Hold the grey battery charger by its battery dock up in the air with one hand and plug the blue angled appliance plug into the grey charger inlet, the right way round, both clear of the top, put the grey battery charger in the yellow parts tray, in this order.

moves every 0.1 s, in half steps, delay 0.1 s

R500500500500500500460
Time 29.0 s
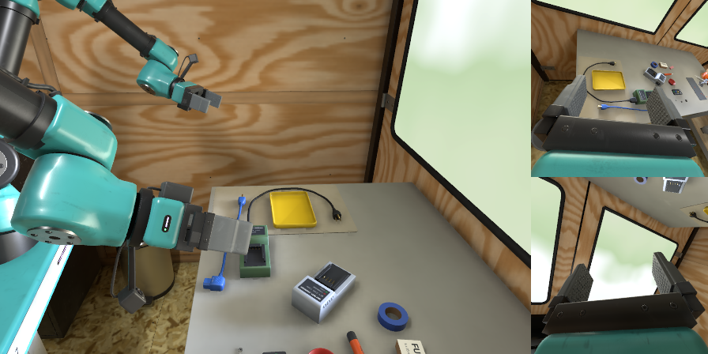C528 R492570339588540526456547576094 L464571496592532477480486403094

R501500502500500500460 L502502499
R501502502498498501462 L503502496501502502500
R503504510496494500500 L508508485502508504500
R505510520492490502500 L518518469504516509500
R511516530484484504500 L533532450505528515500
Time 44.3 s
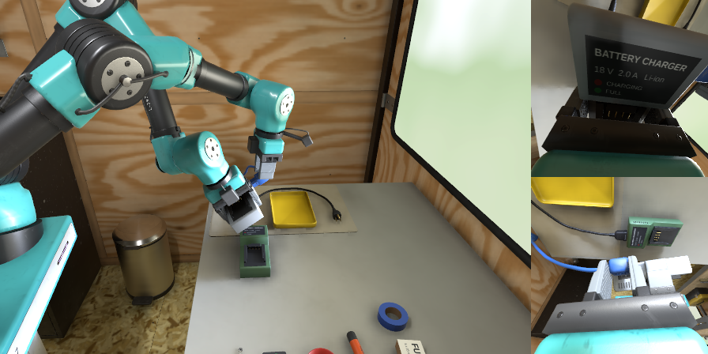C528 R501603446488599502529505404028 L489619428546587517584451524075

R495500494
R493504495
R489506496
R489504496
R489504496
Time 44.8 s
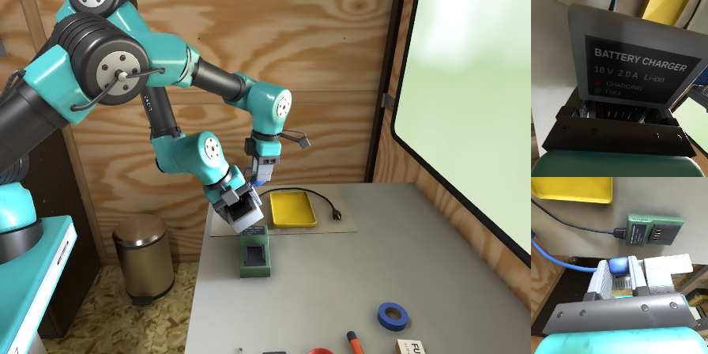C528 R499604445488599502530506405028 L489619428546587517584451524075

R489504496 L501496502
R489508496497498504500 L504494503503502501500
R491508495498498505500 L504494503
R488510495496498506500 L506494504504502498500
R485510492496498506500 L507492505504504498500
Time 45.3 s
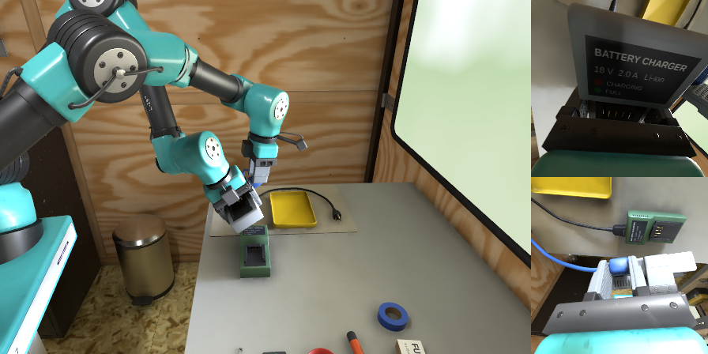C528 R497605444487599502530506405028 L489619428546587518584451524075

R485512492496498506500 L508492507504506500500
R485512492495498507500 L510488506
R482516491494498510500 L512486507506508499500
R479520490 L514486511
R479522488494498510500 L514486511507510501500
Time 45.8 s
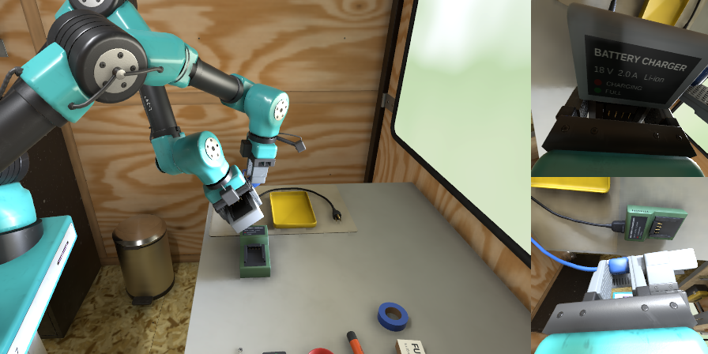C528 R495605444484599501530506405028 L489619428546587518584451524075

R479522488
R480524487 L517486512
hold
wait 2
R485518492496498504500 L512486510506508499500
R488516493496498502500 L509490509504506500500
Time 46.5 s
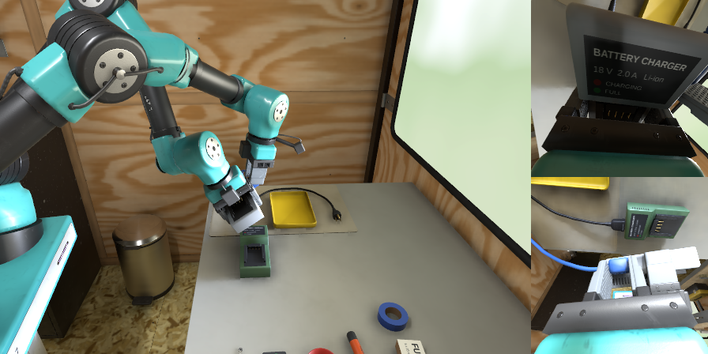C528 R495605444482598501530507405028 L489619428545587518584451524075

R494512496498500496500 L504494504502504499500
R500508500501500493500 L501498502500502500500
R503504501503500492500 L498498501500500500500
R505500502502500495500 L495500498500498500500
hold
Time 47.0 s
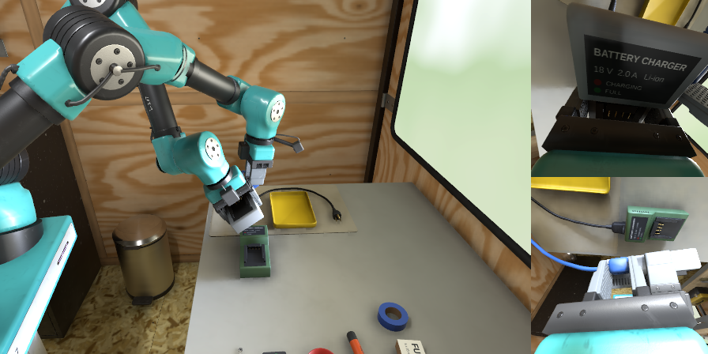C528 R495606444487599502530506405028 L489619428546587517584451524075

R503500501501500497500 L496498500
hold
R500500500 L497496499
hold
L500496500502500499500
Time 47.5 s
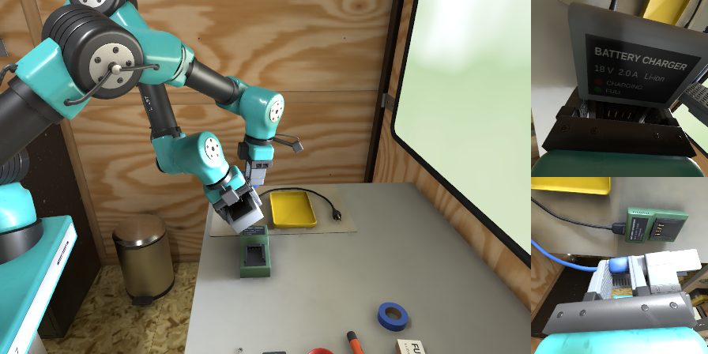C528 R495606444488599502530506405028 L489619428546587517584451525075

hold
R502500499500500500500
hold
hold
R500502500500500500510
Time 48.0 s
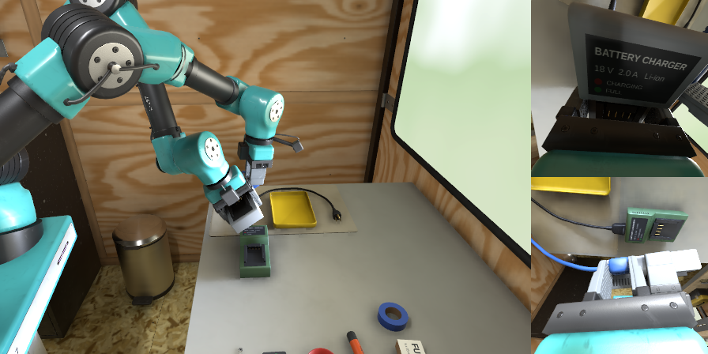C528 R495606444488599502530506405028 L489619428546587517584451524075

hold
hold
hold
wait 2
R500498500
R500494500
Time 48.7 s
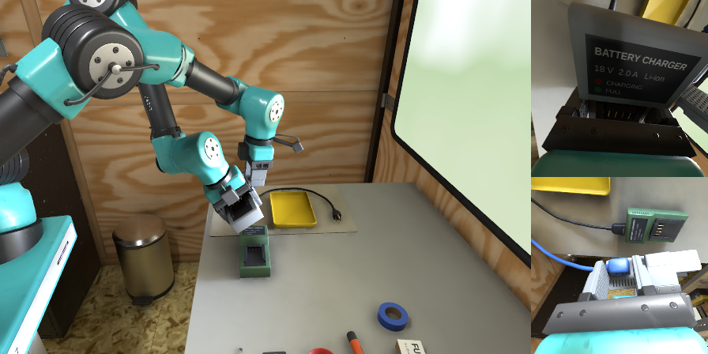C528 R495606444488599502530506405038 L489619428546587517584451524075

R500486500
R504470498
R505456493501500497500
R507440479504500494500 L498498501503500501500
R509430464504500489500
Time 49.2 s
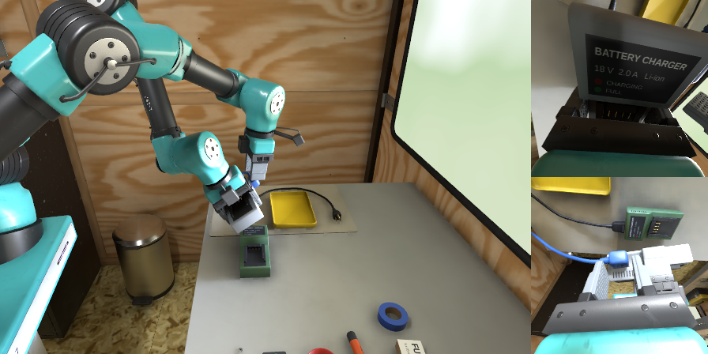C528 R495600443489599503530506405038 L489619428546587517584451524075

R509426446506502486500 L500498500
R508426431508502480500 L502498504501500502500
R508432413509502478500 L508498512500502504500
R504446409510500475500 L515498522498502505500
R503468403511502472500 L523498533498504510500
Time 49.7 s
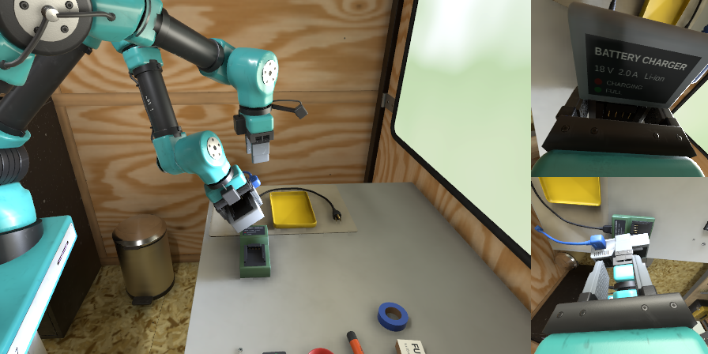C528 R498581427504599509530507405038 L489620429545588517585452524075

R500492402511502472500 L529498541497506513500
R498514405511502472500 L531500545495506513500
R496526415510502475500 L531500545498506514500
R493528436507500483500 L531502545500506513500
R495524458505500488500 L530504543500506513500
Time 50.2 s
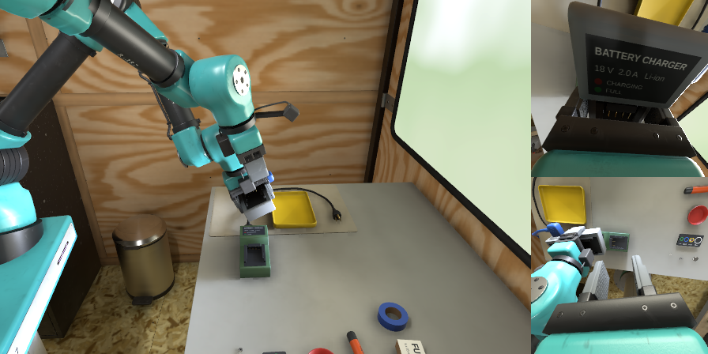C528 R498580401530594519530509405038 L497620440535593511591463521075

R498514479 L531508545498504514500
R499506489501500497500 L530512543498504514500
L533516548498506514500
L536520551499508516500
L542528557498508519500
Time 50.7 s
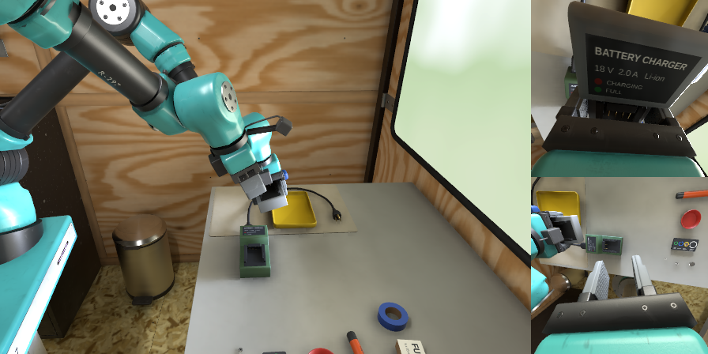C528 R497583395535591521531510405038 L507624454522597505596478516075

L544534561498508519500
L545540565499510521500
L543542564499510521500
L536534549499506516500
L525524537501504511500
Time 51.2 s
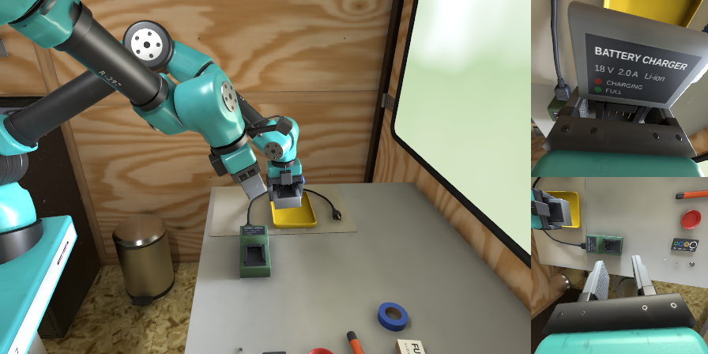C528 R497583395535591521531510405038 L518634469505600501599495509075

L514512520
L507504510503502501500
hold
hold
hold
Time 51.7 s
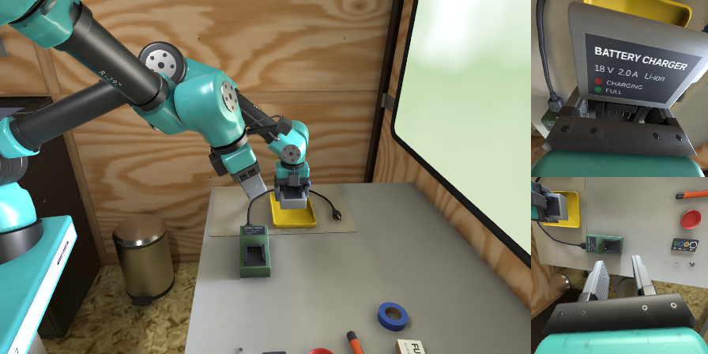C528 R497583395535591521531510405038 L521638474500600501600500507075

hold
hold
hold
hold
hold
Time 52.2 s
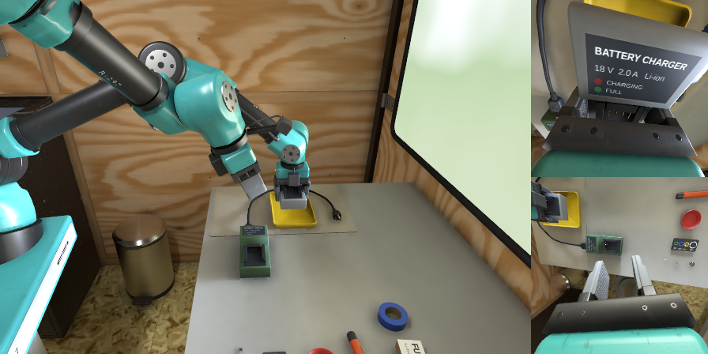C528 R497583395535591521531510405038 L521638474500600501600500507075

hold
hold
hold
hold
hold
